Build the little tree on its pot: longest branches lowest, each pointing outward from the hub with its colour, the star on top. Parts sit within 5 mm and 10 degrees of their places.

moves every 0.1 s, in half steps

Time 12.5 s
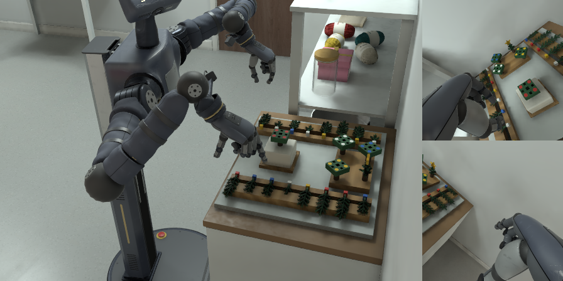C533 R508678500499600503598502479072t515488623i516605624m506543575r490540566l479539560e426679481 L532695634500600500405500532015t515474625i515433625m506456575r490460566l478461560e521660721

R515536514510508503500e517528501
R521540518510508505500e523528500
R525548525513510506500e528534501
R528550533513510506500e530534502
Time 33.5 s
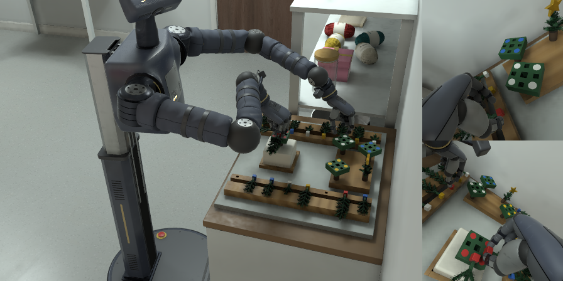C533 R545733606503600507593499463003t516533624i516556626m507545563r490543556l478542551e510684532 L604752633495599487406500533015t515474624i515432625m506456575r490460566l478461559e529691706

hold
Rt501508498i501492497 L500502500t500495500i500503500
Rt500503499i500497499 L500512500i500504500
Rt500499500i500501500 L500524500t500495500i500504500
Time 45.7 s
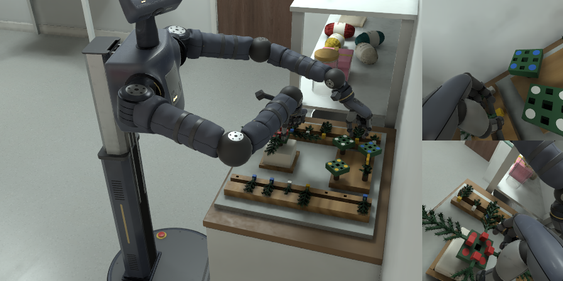C533 R551733610492600504536500593050t515502625i515591626m507543574r490540565l478539560e504686520 L618752628495599487406500533015t515475624i515432625m507457574r490460566l478461560e534693691

R500488500i500500499
R501474497500502500500
R513468489499508498500
R531472474499516498500
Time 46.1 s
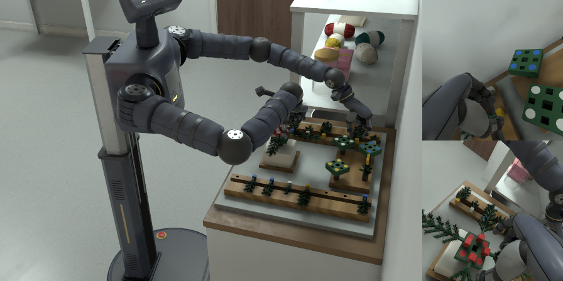C533 R552729610492600504538500593050t515502625i515591625m507543574r490540566l479539560e504684519 L618752628495599487406500533015t515475624i515432625m507457574r490460566l478461560e534693691

R553478457497528497500
R569484441497538497500e490476482
R578492431499542496500e490476482
R581502428496544495500e495488491
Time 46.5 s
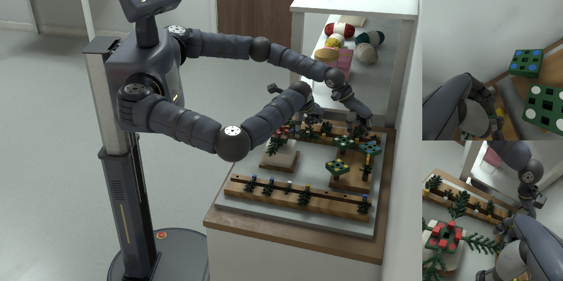C533 R565725598495600504560500580050t515502625i515591625m507543574r490540566l479539560e502680516 L618752628495599487406500533015t515475624i515432625m507457574r490460566l478461560e534693691

R577516429494546496500e496498495
R575528430496546495500e500504500
R570544434496542495500e504510505
R562556441495538498500
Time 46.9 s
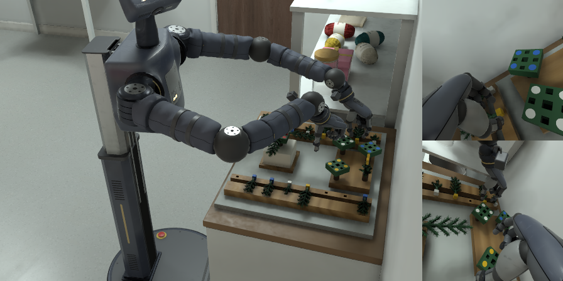C533 R582731583499600502582500557050t515502625i515591625m507543574r490540566l479539560e502680516 L618752628495599487406500533015t515475624i515432625m507457574r490460566l478461560e534693691

R546558455497530497500
R529550473497518497500
R513534487497510499500
hold
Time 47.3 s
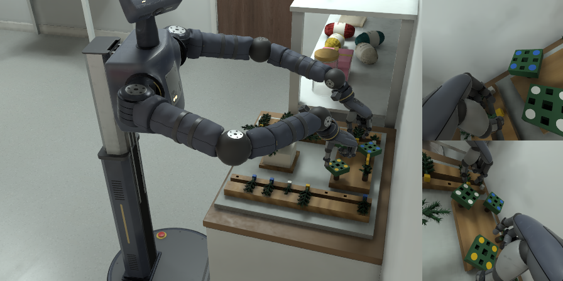C533 R589741577500600500590500543050t515502625i515591625m507543574r490540566l479539560e503684518 L618752628495599487406500533015t515475624i515432625m507457574r490460566l478461560e534693691

hold
hold
R500516500t500504500i500493501
R499530498500502500500
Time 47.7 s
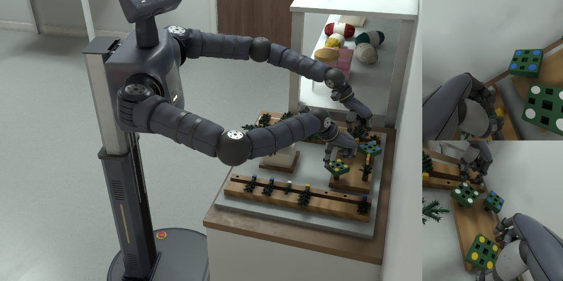C533 R589743576500600500590500543049t515503625i515590625m507543574r490540566l479539560e503685518 L618752628495599487406500533015t515475624i515432625m507457574r490460566l478461560e534693691

R497532499
R497520499t500503500i500496500
R500510500t500503500i500496500
Rt500503500
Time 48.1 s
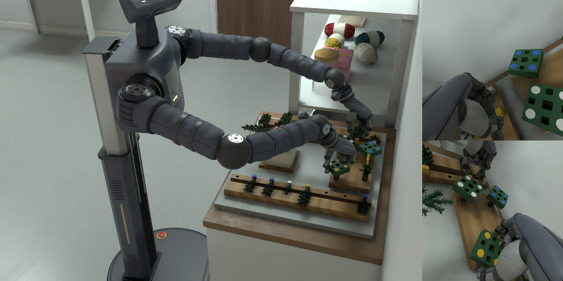C533 R589748576500600500591500542041t515507625i515582626m507543574r490540566l479539560e503688519 L618752628495599487406500533015t515475624i515432625m507457574r490460566l478461560e534693691

Rt500503500i500496500
Rt500503500i500495500
Rt500503500
R498500501t500504500i500499500
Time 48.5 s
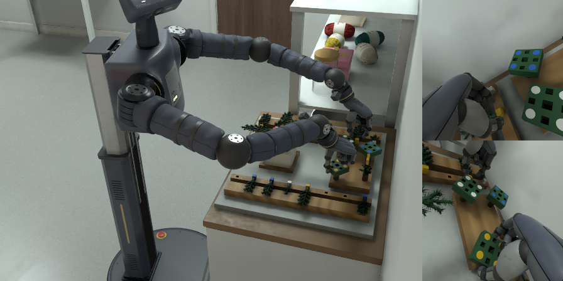C533 R589748576500600500591500542036t515510625i515578626m507543574r490540566l479539560e503688519 L618752628495599487406500533015t515475624i515432625m507457574r490460566l478461560e534693691

Rt500502500i500496499
Rt501506500i501491499m500500498r500501498l500500498
Rt501510499i501486498m500500497r500500497l501500497
R500496500t501511499i501488498m500500497
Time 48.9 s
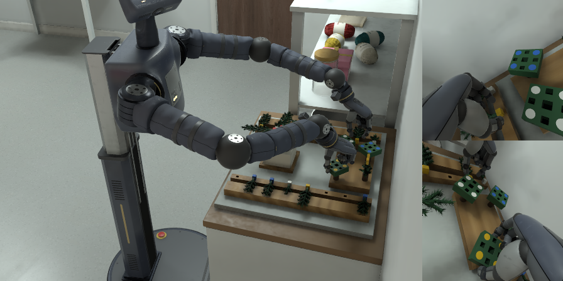C533 R589748576500600500591500542035t515510625i515577625m507543572r490540564l479539558e503688519 L618752628495599487406500533015t515475624i515432625m507457574r490460566l478461560e534693691

R500478500t500513499i501488498m500500497r500500497l501501497
R496456501m500500497r500500497
R481432513m500500497l500500498e495460485
R460420526m500500497r500500497l500500498e491452480
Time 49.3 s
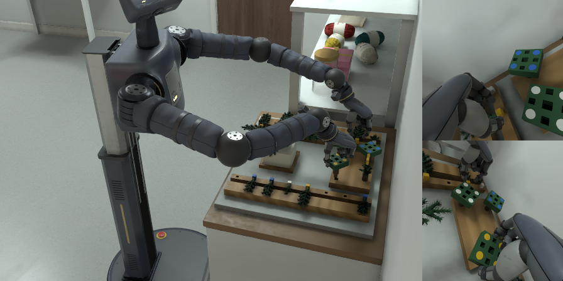C533 R587740577500600500591500542035t515511625i515577625m507543568r490540561l479540555e503684517 L618752628495599487406500533015t515475624i515432625m507457574r490460566l478461560e534693691

R442416541497500499500e488452479
R429420552m500500497r500501497l500501498e490454482
R420426557
R418430562500498500500
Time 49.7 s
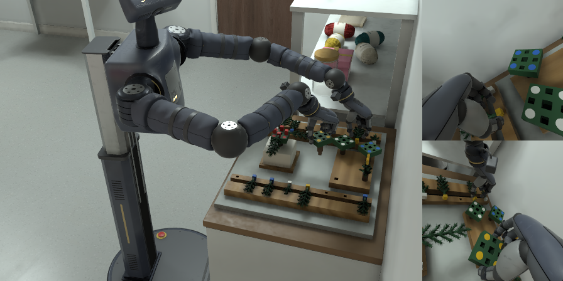C533 R573723587501600499591499542035t515511625i515577625m507543565r490541558l479541553e501674514 L618752628495599487406500533015t515475624i515432625m507457574r490460566l478461560e534693691

R417440566t501512499m500501498r500501499l500501498
R416448571
R416466577e518470528
R421484578501500502500m500501499r499501499e522480533
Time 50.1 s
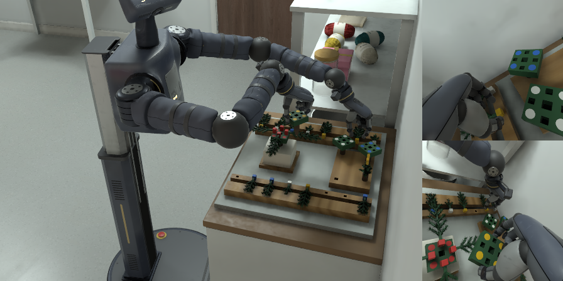C533 R555712602502600499590499543035t515511625i515577625m507544563r490542557l478541551e502667516 L618752628495599487406500533015t515475624i515432625m507457574r490460566l478461560e534693691

R439508563503500503500e519494531
R460526543
R480530522
R494526506
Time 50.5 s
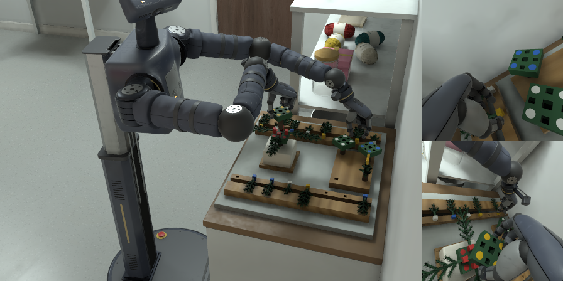C533 R546716612501600500590499543035t515511625i515577625m507545563r490542556l478542551e506668522 L618752628495599487406500533015t515475624i515432625m507457574r490460566l478461560e534693691

R498520501
R500512500
R500506500
hold
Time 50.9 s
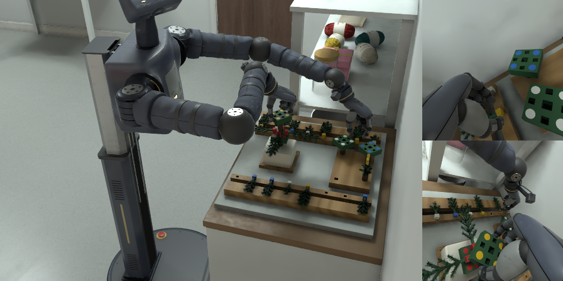C533 R546719612500600500590499543035t515511625i515577625m507545563r490542556l478542551e506670522 L618752628495599487406500533015t515475624i515432625m507457574r490460566l478461560e534693691

hold
hold
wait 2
R504500499499500504500
R506500500499500509500
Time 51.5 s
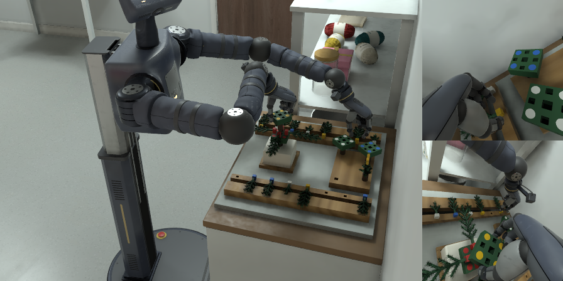C533 R546719612499600500590501543035t515511625i515577625m507545563r490542556l478542551e506670522 L618752628495599487406500533015t515475624i515432625m507457574r490460566l478461560e534693691

R504502501
R502504499
R500508500
R500508500
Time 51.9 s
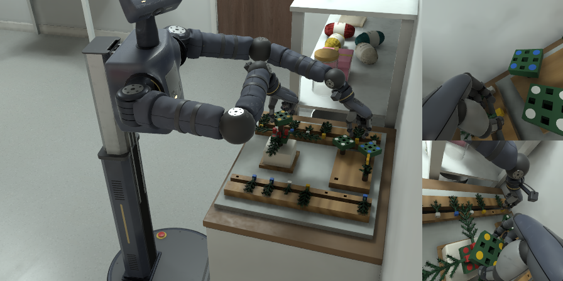C533 R547720612496600500590503543035t515511625i515577625m507545563r490542556l478542551e506670522 L618752628495599487406500533015t515475624i515432625m507457574r490460566l478461560e534693691

R500508500
R500510500
R498510501
R498510501
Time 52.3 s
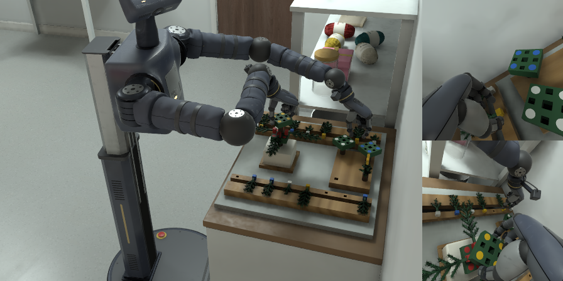C533 R547722612496600500590503543035t515511625i515577625m507545563r490542556l478542551e506672522 L618752628495599487406500533015t515475624i515432625m507457574r490460566l478461560e534693691

R500510500
R500510500
hold
hold
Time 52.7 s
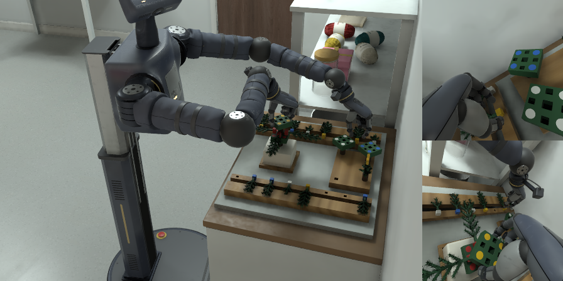C533 R547724612496600500590503543035t515511624i515577625m507545563r490542556l478542551e506673522 L618752628495599487406500533015t515475624i515432625m507457574r490460566l478461560e534693691

hold
Rt500506500i501494500 L500512500t500495500i500504500
Rt501500500i500499500 L501524502
Rt500498500i500501500 L501526502t499495500i500505500
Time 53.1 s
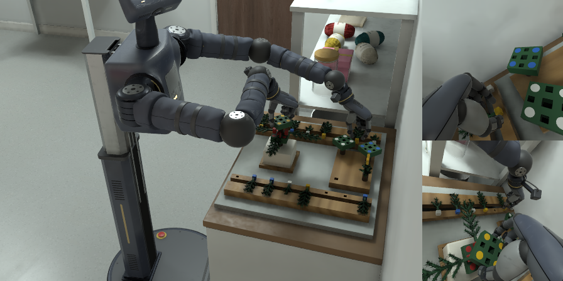C533 R547724612497600500590503543036t515510625i515577626m507545563r490542556l478542551e506673522 L618754628495599487406500533011t515471624i515434625m507457574r490460566l478461560e534694690

Rt500497500i500502500 L500518500t500496500i501505500
Rt500497500i500504500 L500510500t500496500i501505500
R499496498t500493500i500510500m500499503r500499502l500499501 Lt500496500i500505500
R499480498501502502500i500512500m500499506r501497503l501498505 L500500500t500495500i500505500
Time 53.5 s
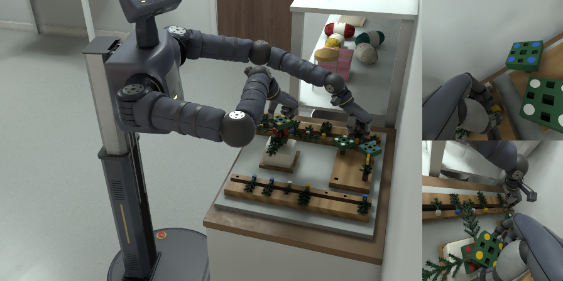C533 R547724612496600500590503543043t515506625i515582626m507545563r490542556l478541551e506673522 L618757628495599487406500533004t515467625i516440625m507457574r490460566l478461560e534695690

R501464496503504501500t500496500r500499506l500499504 Lt500497500i501505500
R511466475507512502500t500499500m500500506r500499504l501498504 Lt500497499i500503499
R519476451511522502500m500500505r500500503l501499504e474490462 Lt501492497i501507497m500500498r500500498l500500498
R529494425516532505500m500499505r500500502l501499504 Lt501488496i501511496m500500497r500500497l501500497e502492499
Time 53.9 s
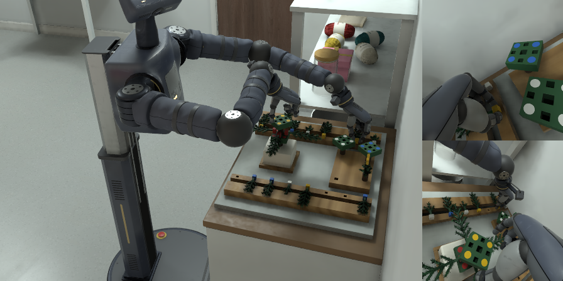C533 R549717607495600505594503535051t515502625i515591626m507544571r490540562l479539556e504670518 L618757628495599487406500533002t515466625i516441625m507457574r490460566l478461559e534696690

R536512407520540504500r500500502 L499496498i502510496m500500497
R538530400524544502500r500500502 L499476498500502500500i502511496m500500497r500500497l501499497
R535544404525544500500r500500502 L496458499500504500500m500500497r500500497
R534550406523544499500r500500502 L484432497500518500500t501488496m500500497l501499498
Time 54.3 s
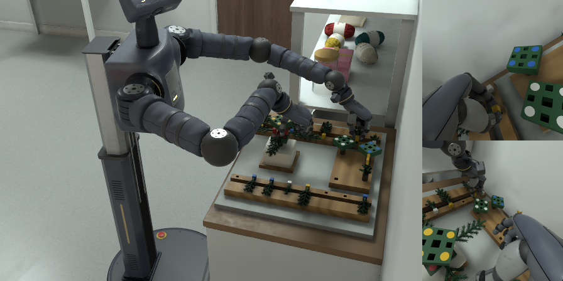C533 R557722588497597523600502505050t515502625i515591626m507543574r490540565l479539559e493676505 L618752628495599487406500535001t515465624i516442625m507456570r490460562l479460555e534693691

R532558409522542497500 L464424493502534499500m500500497r500500497l500500498
R530558414520540495500 L450428490502548499500
R528554421519538494500 L442438486500558500500m500500497r500499497l500500498
R522542440514530493500 L437446483500562500500
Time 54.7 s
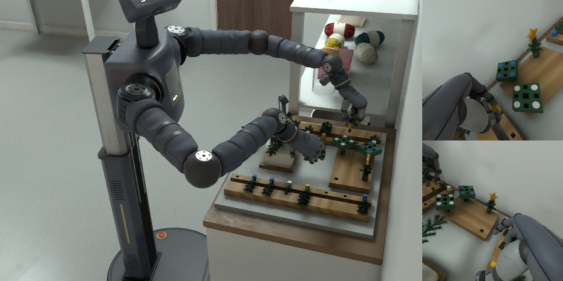C533 R564734570509593537597500476050t515502625i515591626m507543574r490540566l479539559e482686497 L608738626492599490422500562001t515465624i516442625m507456567r490460559l479460553e533688698

R516530459509520495500 L437452483500562500500m500500497r500499498l500499498
R508514480504510499500 L437454483500562500500e501488504
R502504493 L437456481500562500500e502484499
L434458480500562500500t502489497m500499498r499499499l500499499
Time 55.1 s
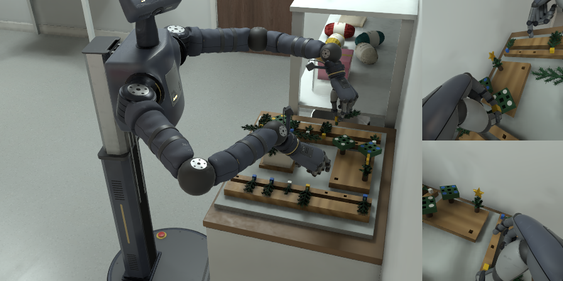C533 R566738564514591540594500467050t515502625i515591626m507543574r490540566l479539559e479689495 L595728622490599494457501590001t515465624i516442625m507456564r491459557l478459551e533686700

L434462480501564502500
L436464480500564500500
L435466478500562500500r500498499
L433466478500562500500
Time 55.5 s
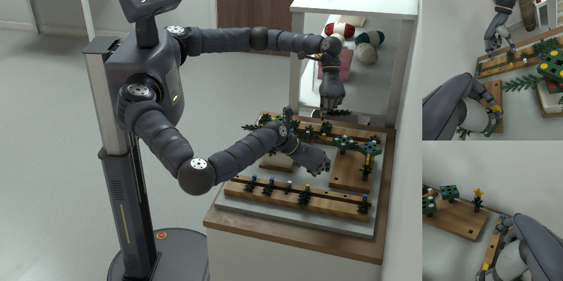C533 R566738564514591540594500467050t515502625i515591626m507543574r490540566l479539559e479689495 L581720618489599500501500600002t515465624i516442625m507455562r490458556l478458551e534684696

L433468478500562500500
L433472478500562500500e511482465
L433474478500562500500
L433476478500562500500
